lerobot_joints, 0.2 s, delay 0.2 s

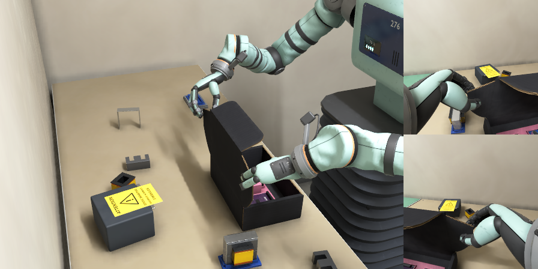R joints 29 32 -21 116 55 -79 92, 514 -103 979, 14 67 -73, 98 -20 0, 19, tips 13 24 104, 18 54 105, 4 56 105. L joints 45 73 -52 115 54 -38 105, 515 195 978, 14 -67 -73, -98 -20 0, 15, tips 13 -26 104, 18 -53 105, 4 -54 105. Torso joints 285. Base. Camera 843 881 1542, -26 -81 -52, -95 31 -1
{"right_j1.pos": 28.7, "right_j2.pos": 32.2, "right_j3.pos": -20.6, "right_j4.pos": 115.6, "right_j5.pos": 55.1, "right_j6.pos": -78.5, "right_j7.pos": 92.3, "right_grip.pos": 23, "right_thumb_x.pos": 12.8, "right_thumb_y.pos": 23.8, "right_thumb_z.pos": 104.4, "right_index_x.pos": 17.7, "right_index_y.pos": 54.2, "right_index_z.pos": 105.2, "right_middle_x.pos": 3.8, "right_middle_y.pos": 55.5, "right_middle_z.pos": 105.1, "left_j1.pos": 44.8, "left_j2.pos": 73.2, "left_j3.pos": -52.4, "left_j4.pos": 115.3, "left_j5.pos": 54.1, "left_j6.pos": -38.0, "left_j7.pos": 105.4, "left_grip.pos": 19, "left_thumb_x.pos": 12.8, "left_thumb_y.pos": -25.6, "left_thumb_z.pos": 104.3, "left_index_x.pos": 17.7, "left_index_y.pos": -53.0, "left_index_z.pos": 105.3, "left_middle_x.pos": 3.5, "left_middle_y.pos": -53.6, "left_middle_z.pos": 105.1, "t1.pos": 284.6, "forward.pos": 0.0, "left.pos": 0.0, "turn_left.pos": 0.0}

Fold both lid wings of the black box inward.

{"right_j1.pos": 28.5, "right_j2.pos": 31.6, "right_j3.pos": -20.8, "right_j4.pos": 115.7, "right_j5.pos": 54.1, "right_j6.pos": -78.9, "right_j7.pos": 93.1, "right_grip.pos": 11, "right_thumb_x.pos": 12.8, "right_thumb_y.pos": 26.1, "right_thumb_z.pos": 105.2, "right_index_x.pos": 17.7, "right_index_y.pos": 52.8, "right_index_z.pos": 106.0, "right_middle_x.pos": 3.6, "right_middle_y.pos": 52.5, "right_middle_z.pos": 105.0, "left_j1.pos": 44.4, "left_j2.pos": 72.8, "left_j3.pos": -52.0, "left_j4.pos": 115.5, "left_j5.pos": 53.4, "left_j6.pos": -38.8, "left_j7.pos": 106.6, "left_grip.pos": 3, "left_thumb_x.pos": 13.3, "left_thumb_y.pos": -36.5, "left_thumb_z.pos": 101.5, "left_index_x.pos": 17.7, "left_index_y.pos": -45.7, "left_index_z.pos": 103.3, "left_middle_x.pos": 3.5, "left_middle_y.pos": -50.1, "left_middle_z.pos": 103.6, "t1.pos": 284.5, "forward.pos": 0.0, "left.pos": -0.1, "turn_left.pos": 0.0}
